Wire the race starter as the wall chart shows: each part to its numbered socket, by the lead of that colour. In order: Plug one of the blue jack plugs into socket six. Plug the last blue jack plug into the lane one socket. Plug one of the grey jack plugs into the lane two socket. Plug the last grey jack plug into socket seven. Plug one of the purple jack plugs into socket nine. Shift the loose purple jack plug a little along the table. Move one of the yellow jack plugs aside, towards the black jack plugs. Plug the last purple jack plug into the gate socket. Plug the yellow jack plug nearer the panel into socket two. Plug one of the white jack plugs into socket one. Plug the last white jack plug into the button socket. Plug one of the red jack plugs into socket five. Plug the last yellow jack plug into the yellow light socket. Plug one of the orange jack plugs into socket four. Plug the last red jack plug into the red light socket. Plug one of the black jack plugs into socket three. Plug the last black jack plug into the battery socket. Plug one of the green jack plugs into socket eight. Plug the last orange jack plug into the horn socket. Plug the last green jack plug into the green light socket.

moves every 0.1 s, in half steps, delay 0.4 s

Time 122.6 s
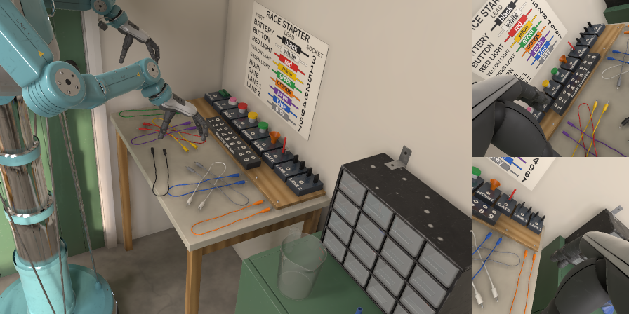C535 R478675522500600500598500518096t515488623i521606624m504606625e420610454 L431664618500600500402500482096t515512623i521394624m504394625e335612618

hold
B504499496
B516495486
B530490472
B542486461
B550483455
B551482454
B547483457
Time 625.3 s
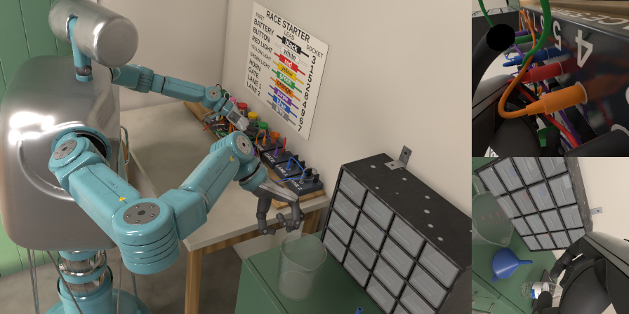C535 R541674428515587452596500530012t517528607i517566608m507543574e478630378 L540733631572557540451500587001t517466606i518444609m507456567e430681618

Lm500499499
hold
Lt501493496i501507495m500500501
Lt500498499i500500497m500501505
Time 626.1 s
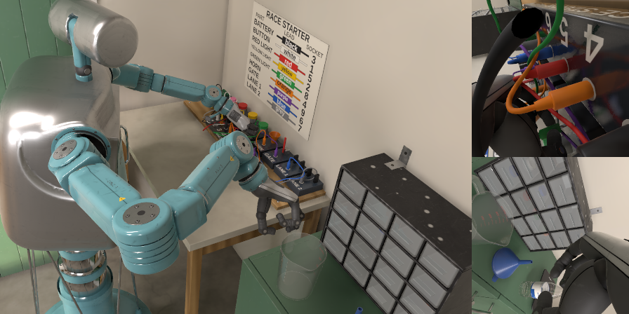C535 R541674427515587452596500530012t517528607i517566608m507543574e478630378 L541732631572556540451500587001t518466607i519445609m507455564e430681618

Lt500501500
hold
L500496500
L501486502
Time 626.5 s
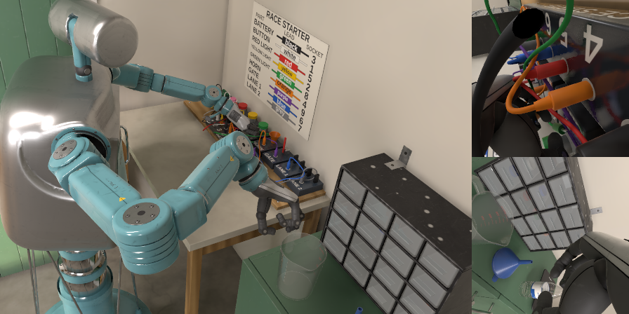C535 R541674427515587452596500530012t517528607i517566608m507543574e478630378 L541733631572556540451500587010t517471606i518435607m507457574e430681618

L502478503
L504476502
L503482501
L501490502
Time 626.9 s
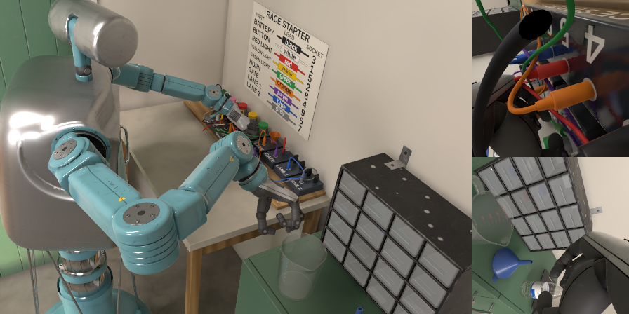C535 R541674427515587452596500530012t517528607i517566608m507543574e478630378 L541732630572556540451500587010t518471607i517435608m507457574e430681618

hold
hold
hold
L499492498
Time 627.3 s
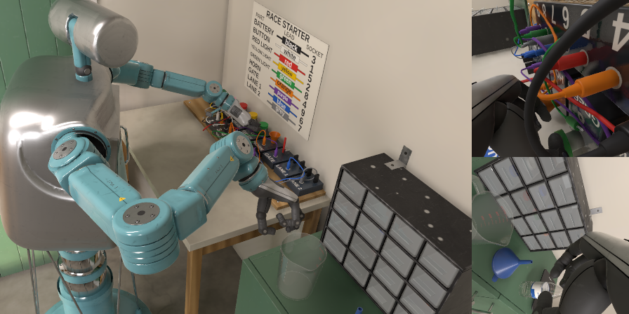C535 R541674427515587452596500530012t517528607i517566608m507543574e478630378 L541728631572556540451500587010t518471607i517435608m507457574e430678620

L498480497499500503500
L496464493497500507500
L492456488493500512500
L489458479490504518500
L484462472486510523500
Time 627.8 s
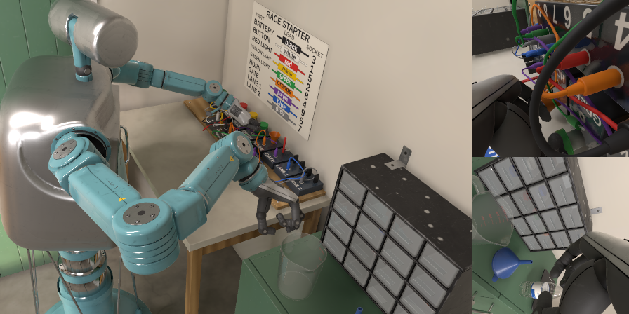C535 R541674427515587452596500530012t517528607i517566608m507543574e478630378 L541727631572556540451500587010t518471607i517435608m507457574e429677620

L482464469486512526500
L480466465487512528500e513466506
L477468465487512528500e515468505
L475470461487514528500
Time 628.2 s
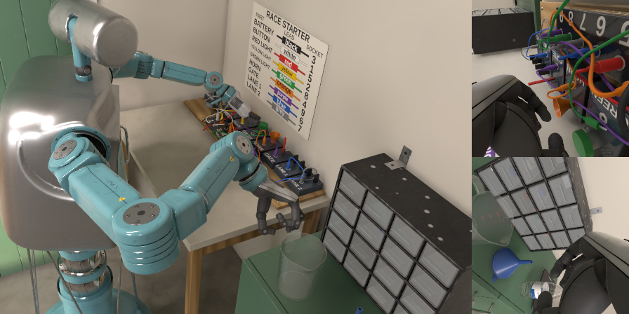C535 R541674427515587452596500530012t517528607i517566608m507543574e478630378 L539719628567564537452499588010t518471607i517435608m507457574e429669624

L471476459489514527500
L470482462492514524500
L475488473495512518500
L485490481495508510500
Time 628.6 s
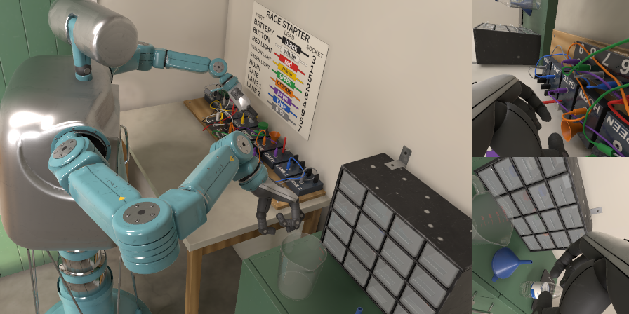C535 R541674427515587452596500530012t517528607i517566608m507543574e478630378 L534712620556579525460499592010t518471607i517435608m507457574e431662625

L493496490
hold
hold
hold
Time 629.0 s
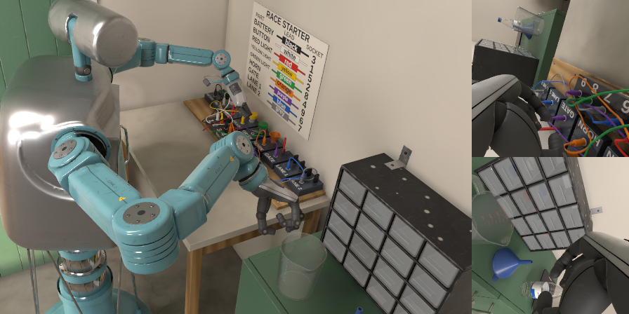C535 R541674427515587452596500530012t517528607i517566608m507543574e478630378 L528708612544589515470499595010t518471607i517435608m507457574e432659626

Lt500501501i500499502
Lt500507509i498491511
Lt501520517i497476517
Lt500532515i498468513
Lt499528508i500475505
Lt498521500
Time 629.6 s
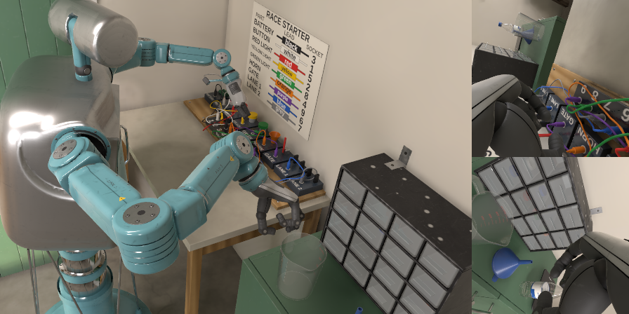C535 R541674427515587452596500530012t517528607i517566608m507543574e478630378 L527708611542590513471500596012t518472607i517434609m507457574e432659625

Lt498510498i501494498
hold
Lt499502499
hold
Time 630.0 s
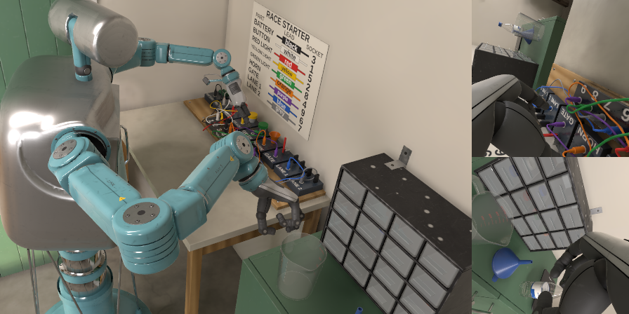C535 R541674427515587452596500530012t517528607i517566608m507543574e478630378 L527708611542590513471500596062t517505625i515399625m507457574e432659625

hold
hold
hold
hold
hold
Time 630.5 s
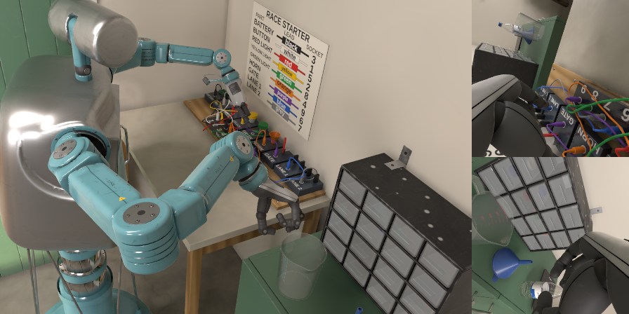C535 R541674427515587452596500530012t517528607i517566608m507543574e478630378 L527708611542590513471500596070t515512623i515398625m507457574e432659625

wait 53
L500502500t500490502i500504501
L501506502500502500500t500485502i500509501
L502508503500504500500t500484501i500510500
L501510504500504500500t500488500
L501512504500504500500t500489500i500502498
L502512503501504502500t500487500i500505499
L502512503501504502500t500488500i500510500
L501512504500504500500t500490500i500511500
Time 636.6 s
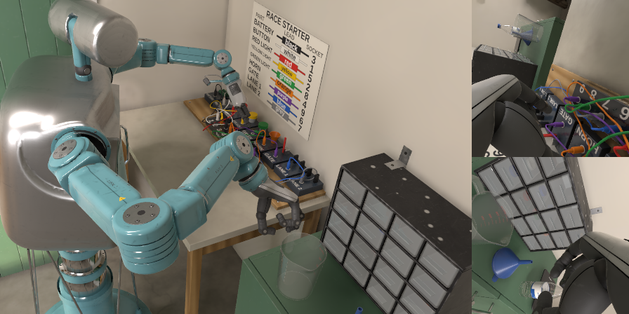C535 R541674427515587452596500530012t517528607i517566608m507543574e478630378 L527709612542590512473500596048t516496625i516410627m507457574e433660625

L501512504500504500500t500492500i500511500
L501512504500504500500t500492500i500512500
L502512503500506500500t500493500i500512500
L502512503t500494499i500508499m500500499
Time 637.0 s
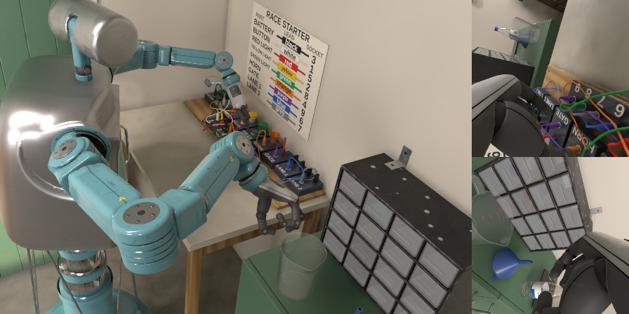C535 R541674427515587452596500530012t517528607i517566608m507543574e478630378 L527711612542590511476499597030t515482625i516418626m507457574e435661624

L502512506500504500500t500499500i500502500m499500500
L501512504500504500500t500497499i500505499
L502512503500504500500t500490497i501512497m500500497
L502510503500504500500t500498499i500503499m501500500
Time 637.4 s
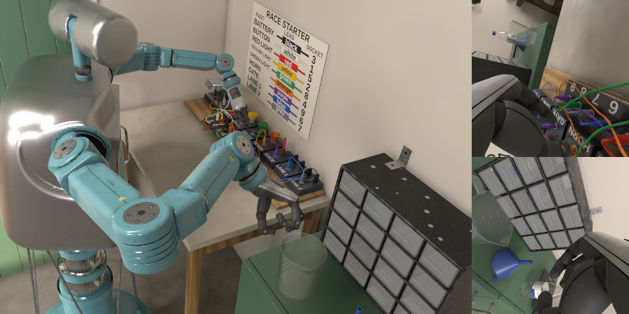C535 R541674427515587452596500530012t517528607i517566608m507543574e478630378 L528714613543590509480500598014t515473625i516432626m507457574e436662623

L502512503t500503501i499496501m500500501
L506514501
L508518502
L508522502
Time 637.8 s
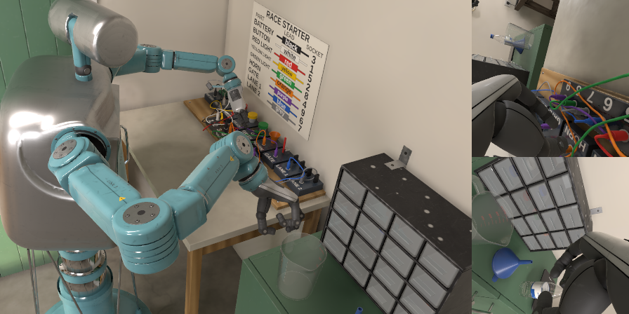C535 R541674427515587452596500530012t517528607i517566608m507543574e478630378 L528717614543590508482500598002t515466623i516441624m506457573e438663622

L508524502
L510524501
L510524501
L508524502
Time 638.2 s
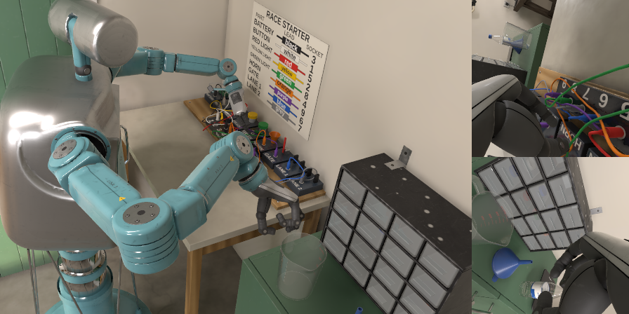C535 R541674427515587452596500530012t517528607i517566608m507543574e478630378 L529720614543590508483500599010t515471624i515435625m506457574e440665621

L509522503
L510520501
L507514500
L506510501
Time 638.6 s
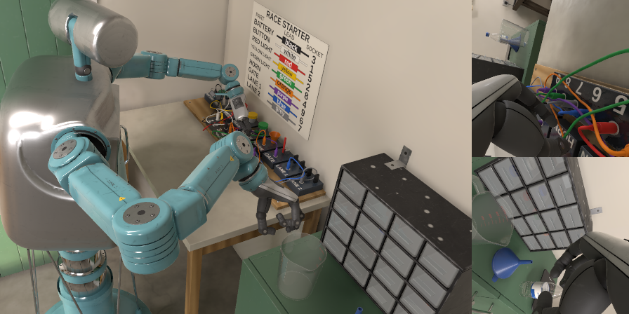C535 R541674427515587452596500530012t517528607i517566608m507543574e478630378 L531725615543590507483500599010t515471624i515435625m506457574e443667619

hold
hold
hold
L498494501
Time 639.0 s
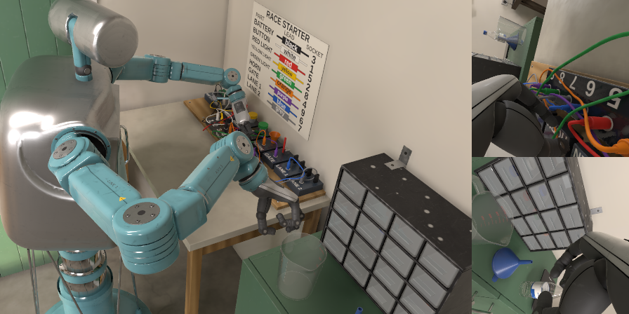C535 R541674427515587452596500530012t517528607i517566608m507543574e478630378 L533729615543590507483500599010t515471624i515435625m506457574e446669616

L499490503t500497500i500502500
Lt500495500i500505500
L500498500t500495500
Lt500495500i501505500
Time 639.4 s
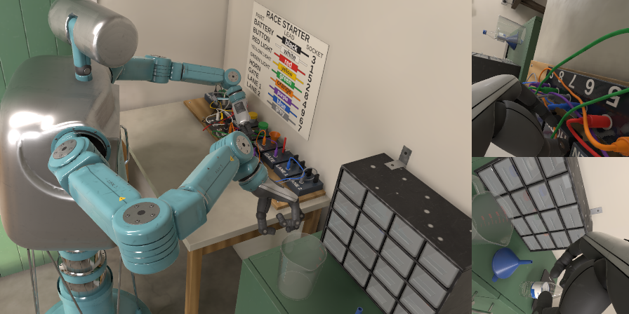C535 R541674427515587452596500530012t517528607i517566608m507543574e478630378 L533729615543590508483500599010t515471624i515435625m506457574e447670616

Lt500496500i501505500
Lt500496500i501505500
Lt499496500i500505500
Lt499496500i500505500
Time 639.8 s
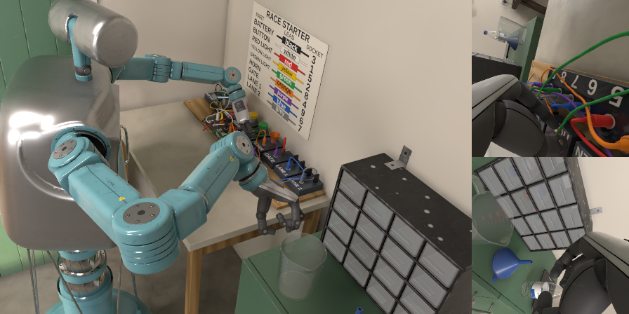C535 R541674427515587452596500530012t517528607i517566608m507543574e478630378 L533728615543590508483500599003t515466624i515440625m506457574e446669616

Lt500496500i501505500
Lt500495500i501506499
Lt500493499i501507498
Lt500493499i500503499
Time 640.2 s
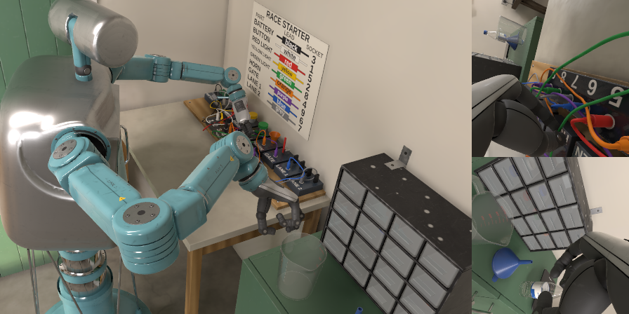C535 R541674427515587452596500530012t517528607i517566608m507543574e478630378 L533728615543590508483500599000t515462625i516445626m506457574e446669616

Lt501491497i502510497m500500499
Lt501484494i503518494m500500497
Lt502479491i504524490
L501496502m500500497
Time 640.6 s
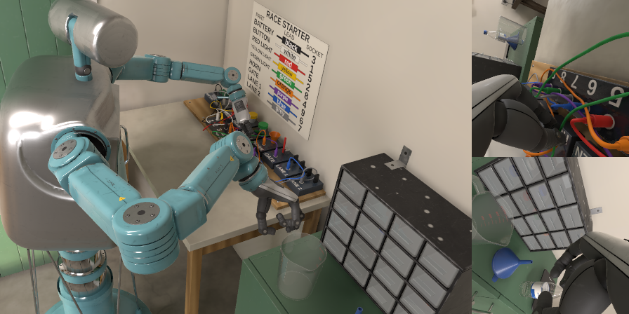C535 R541674427515587452596500530012t517528607i517566608m507543574e478630378 L533728615543590508483500599000t515461626i516446626m506457574e446669616

L501488502m500500497
L502478503501498497500m500500497
L502470506501496494500m500500497e485482517
L502464506501494494500m500500497
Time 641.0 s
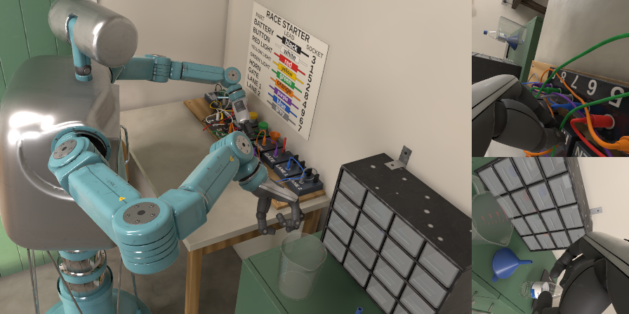C535 R541674427515587452596500530012t517528607i517566608m507543574e478630378 L533728615543590508483500599000t515460625i517447626m506457572e446669616

L504458507501494494500m500500497
L507458510501496494500m501500497
L508458512502496492500m501500497
L509458511502494492500m500499498
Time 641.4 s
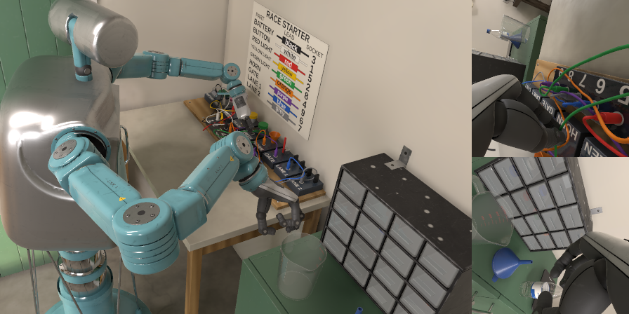C535 R541674427515587452596500530012t517528607i517566608m507543574e478630378 L534723616545589509481500598000t515460625i517447626m506457568e444667618

L509458511502494492500
L509460511500496493500m500499499
L508464512501496494500
L505472508501496494500
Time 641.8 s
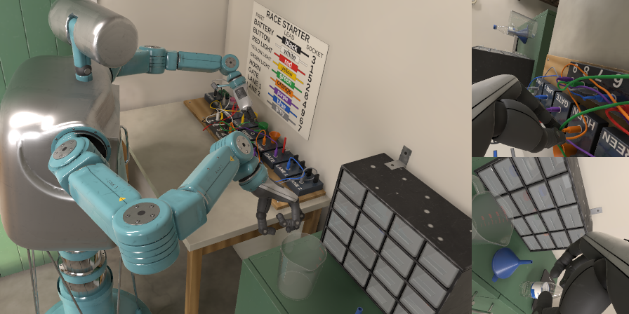C535 R541674427515587452596500530012t517528607i517566608m507543574e478630378 L535714619549586512477499597000t515460625i517447626m507456564e442664621

L502482503
L501492502
hold
hold
